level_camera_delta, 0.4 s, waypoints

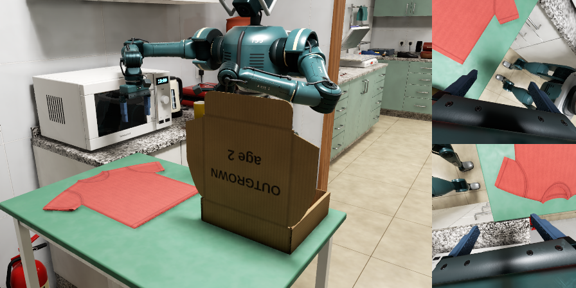R -304 346 1385, 0 100 0, -54 0 -84, 110. L -6 346 1206, -21 91 35, 28 -29 92, 110. Base. Camera 528, 0 32 95, 100 0 0

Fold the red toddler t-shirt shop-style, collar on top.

R500500500 L479500512474525491500
